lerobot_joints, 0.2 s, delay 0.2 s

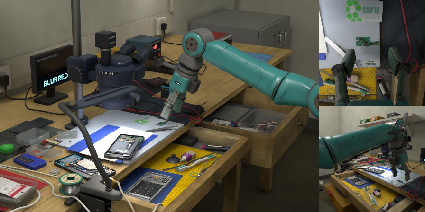R joints 6 40 67 2 -88 -6, 1087 -69 48, 34 0 -94, 0 -100 0, 60. Camera 400 1255 597, 45 -83 -34, -87 -49 2
{"j1.pos": 5.7, "j2.pos": 40.4, "j3.pos": 67.4, "j4.pos": 2.1, "j5.pos": -87.8, "j6.pos": -5.5, "grip.pos": 63}

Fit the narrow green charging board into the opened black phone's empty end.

{"j1.pos": 5.1, "j2.pos": 42.3, "j3.pos": 62.1, "j4.pos": 1.9, "j5.pos": -84.4, "j6.pos": -5.0, "grip.pos": 62}
